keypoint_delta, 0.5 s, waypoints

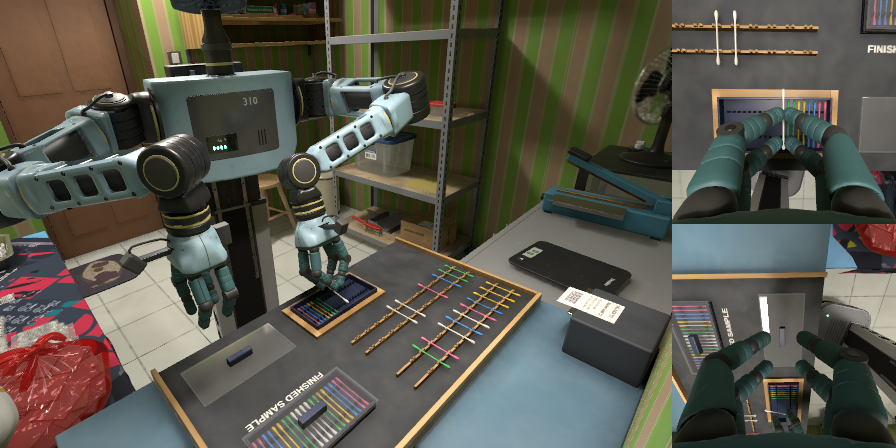R -206 347 455, 0 100 0, -68 0 73, 26, tips 19 -21 131, 19 21 131, -19 21 131, -19 -21 131. L -29 416 614, 22 94 -24, -73 0 -69, 0, tips 19 6 131, 19 -7 131, -19 -9 131, -19 8 131. Base. Camera 492, -2 43 90, 100 4 0

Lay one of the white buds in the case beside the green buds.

R500500500503500496497500503t500500500i500500500m500500500r500500500 L493510509494504507494504507t500497499i500503499m500506498r500495498 B500500500
